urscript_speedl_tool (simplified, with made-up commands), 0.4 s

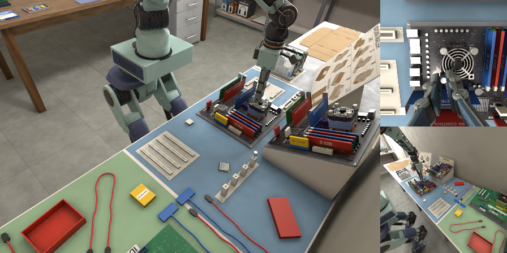R 281 534 760, 0 100 -1, -47 0 -88, 10. Base. Camera 630, 3 69 73, 100 -5 0

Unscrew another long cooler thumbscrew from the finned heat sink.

speedl(in_tool([0.000, 0.000, 0.000, 0.00, -0.01, -0.04]), a=5)
rq_move(255)
set_base([0.000, 0.000, 0.000])
